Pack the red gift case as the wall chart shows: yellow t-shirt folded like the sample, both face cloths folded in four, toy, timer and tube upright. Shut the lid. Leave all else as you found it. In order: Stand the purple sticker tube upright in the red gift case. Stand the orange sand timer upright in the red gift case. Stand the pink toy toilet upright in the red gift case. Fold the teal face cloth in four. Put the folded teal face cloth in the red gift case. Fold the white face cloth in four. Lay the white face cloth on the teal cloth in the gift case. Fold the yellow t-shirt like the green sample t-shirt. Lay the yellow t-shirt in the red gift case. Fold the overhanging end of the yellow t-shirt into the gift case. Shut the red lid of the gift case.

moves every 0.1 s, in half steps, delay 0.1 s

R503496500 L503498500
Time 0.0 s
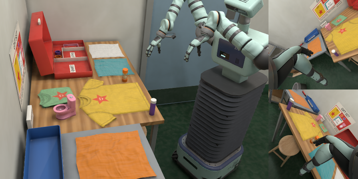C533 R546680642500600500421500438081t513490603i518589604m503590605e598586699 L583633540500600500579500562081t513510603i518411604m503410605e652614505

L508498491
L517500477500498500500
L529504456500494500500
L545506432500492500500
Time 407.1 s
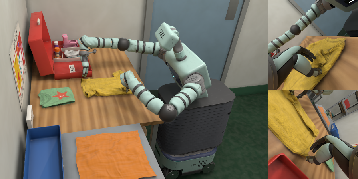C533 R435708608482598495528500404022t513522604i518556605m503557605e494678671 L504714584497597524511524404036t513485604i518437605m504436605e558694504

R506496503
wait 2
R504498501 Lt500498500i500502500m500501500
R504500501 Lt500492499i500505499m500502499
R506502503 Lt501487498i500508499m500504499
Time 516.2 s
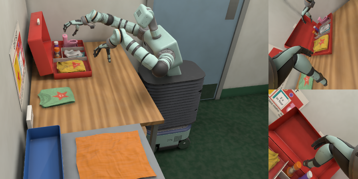C533 R401662673451586486420449469050t513508605i518571605m503571605e462662755 L465671602489599497587508452081t512511603i518411604m504411606e549659559

R500458500e513474487 L501456501e496464510
R499462501e514472489 L500462500499500501500e500464508
R501460501e516470490 L501458501e500462508
R504458501e516466490 L503456503e501460510
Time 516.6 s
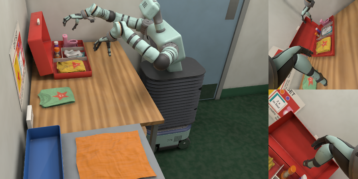C533 R401653673451586486420449469050t513508605i518571605m503571605e465655752 L465661601489599496587508452081t512511603i518411604m504411606e550650561

R503464503e514472491 L503464503e499464510
R501466501e514474489 L499466501e497468509
R499464501e515472487 L499464501e499464510
R501460501e517468486 L501458501500500500500e500460511
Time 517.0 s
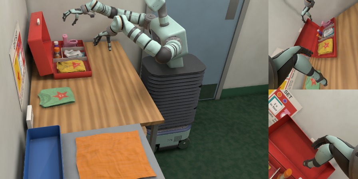C533 R401645673451586486420449469050t513508605i518571605m503571605e469648751 L465654601489599496587508452081t512511603i518411604m504411606e551641563

R503458503e517466486 L501458501e497460511
R501460501e515468484 L501460501e497462511
R500468500e514474483 L500464503500500500500e496468510
R499470501e514476483 L497466500e494470511
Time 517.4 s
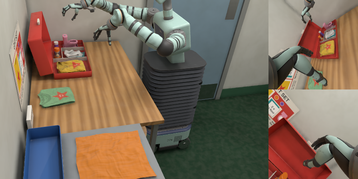C533 R401637673451586486420449469050t513508605i518571605m503571605e472640748 L465645601489599497587508452081t512511603i518411604m504411606e551632565

R499472501500500500500e515478482 L497470500500500500500e494470511
R499478501e515484482 L499478501501500499500e497474511
R499492501501500499500e510500482
Re503510486 L500498503
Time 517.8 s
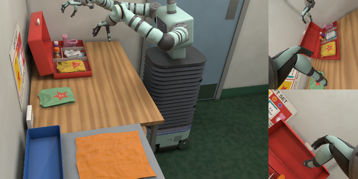C533 R400633673452586486419450469050t513508605i518571605m503571605e475637745 L465641601490599497587508452081t512511603i518411604m504411606e552626566

R499502501 L499500501
hold
hold
R507490504499500501500
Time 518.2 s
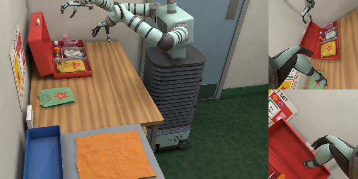C533 R399635673452587487419451469050t513508605i518571605m503571605e475638745 L464642601490599497587508452081t512511603i518411604m504411606e552627566

R506492506 L506494503
R501494510 B500500502
R500496517500502500500 B500501504
R500496523 B500502506
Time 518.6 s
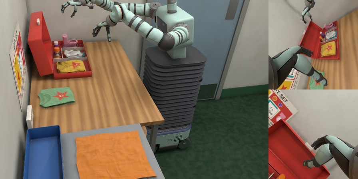C533 R399634674452587486419450469050t513508605i518571605m503571605e475638745 L465642600490599497588508453081t512511603i518411604m504411606e553627566

R502496527500504500500 B501502508
R502496533 B501503511
R497496540500504500500 B501503512
R499494544500506500500 B501504513
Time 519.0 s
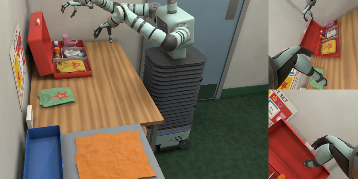C533 R399634673452587486419450469050t513508605i518571605m503571605e473639746 L468642595490599497589508455081t512511603i518411604m504411606e557627564

R497494551500508500500 B501504515
R497496554500508500500 B501504517
R499496558500506500500 B501505518
R496498564500508500500 B501506519
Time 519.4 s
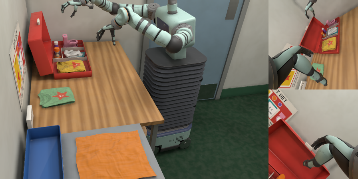C533 R400634674452587486419450469050t513508605i518571605m503571605e471641746 L473641587490599496591508460081t512511603i518411604m504411606e564627560

R496496566500508500500 B501505521
R498496568500508500500 B501505522
R496496572500510500500e507496547 B501506522
R495496574500510500500 B501506522
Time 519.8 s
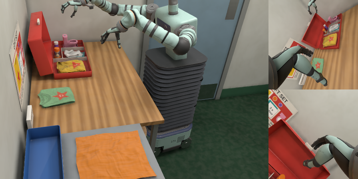C533 R400634673452586486419450469050t513508605i518571605m503571605e470641747 L481641577490599496594508466081t512511603i518411604m504411606e573627556

R496496575500510500500 B502506523
R496496575500510500500 B502507524
R495498574501510499500 B501507524
R496496572501510499500 B501506523
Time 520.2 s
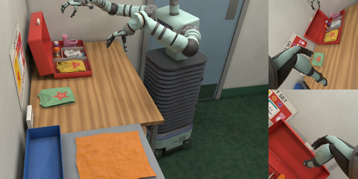C533 R400634673452587486419450469050t513508605i518571605m503571605e469641747 L490642567491599495596508473081t512511603i518411604m504411606e584627553

R498494574500508500500 B501506523
R495496574500508500500 B501506523
R495498571500510500500 B502506522
R496496566500510500500 B502505521
